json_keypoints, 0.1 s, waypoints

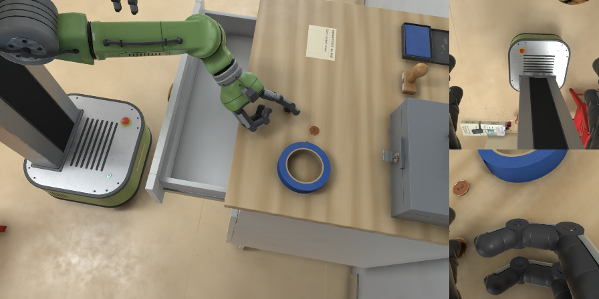R 717 -121 8, 65 -37 -67, -64 -74 -21, 36, tips 18 -74 147, 18 -22 98, -18 -22 98, -18 -78 145. L 371 119 150, 0 0 -100, 0 -100 0, 126, tips 18 74 147, 18 -74 147, -18 -74 147, -18 74 147. Camera 665 -472 719, -5 37 -93, 99 17 2
{"right": {"points": [639.9, -76.0, 88.2, 735.5, -99.7, 14.0, 699.4, -141.6, 2.4], "thumb": [18.4, -74.1, 146.6], "index": [18.4, -21.6, 97.6], "middle": [-18.4, -21.6, 97.6], "ring": [-18.4, -77.7, 145.0]}, "left": {"points": [371.2, 118.9, 269.9, 370.8, 45.7, 149.9, 370.9, 191.8, 149.8], "thumb": [18.4, 74.0, 146.6], "index": [18.4, -74.1, 146.5], "middle": [-18.4, -74.1, 146.5], "ring": [-18.4, 74.1, 146.5]}}

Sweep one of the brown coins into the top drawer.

{"right": {"points": [581.9, -92.2, 86.7, 676.7, -117.1, 12.0, 640.9, -158.1, 0.9], "thumb": [18.4, -73.8, 146.7], "index": [18.4, -21.7, 97.3], "middle": [-18.4, -21.7, 97.3], "ring": [-18.4, -73.6, 146.7]}, "left": {"points": [370.4, 117.6, 270.3, 370.4, 44.5, 150.3, 370.5, 190.6, 150.3]}}
